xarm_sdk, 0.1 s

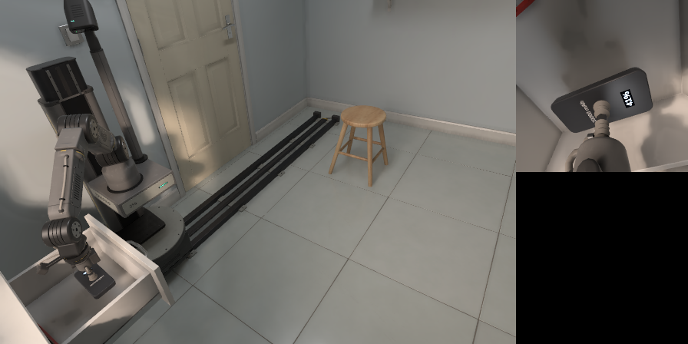R 499 -356 661, -1 0 -100, -99 16 1, 0. Base. Camera 1324 -442 1408, -57 59 -57, 77 63 -11
arm.set_servo_cartesian([499.2, -356.5, 661.0, 179.5, 0.1, -99.1])
arm.set_gripper_position(0)
base.move(0.0, 0.0, 0.0)

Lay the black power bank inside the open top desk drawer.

arm.set_servo_cartesian([499.2, -355.5, 628.0, 179.7, -0.1, -99.1])
base.move(-0.1, 0.2, 0.0)
